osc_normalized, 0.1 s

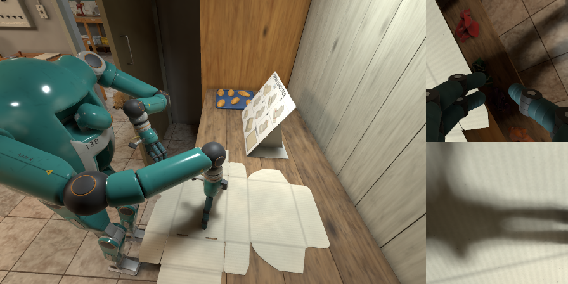R 582 -118 7, 2 1 -100, 21 98 1, 126, tips 0 -90 136, 12 87 138, -12 86 139. L 335 40 32, 34 -20 -92, -79 47 -39, 24, tips 0 21 146, 12 -20 146, -12 -20 146. Base. Camera 614 -509 599, -8 78 -62, 99 11 2

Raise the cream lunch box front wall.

[-0.043, 0.052, 0.005, 0.000, 0.000, 0.000, -1.00, 0.000, 0.016, 0.010, 0.000, -0.015, 0.008, 0.000, -0.016, 0.011, 0.000, 0.000, 0.000, 0.000, 0.000, 0.000, 0.62, 0.000, 0.000, 0.000, 0.000, 0.000, 0.000, 0.000, 0.000, 0.000, 0.000, 0.000, 0.000]
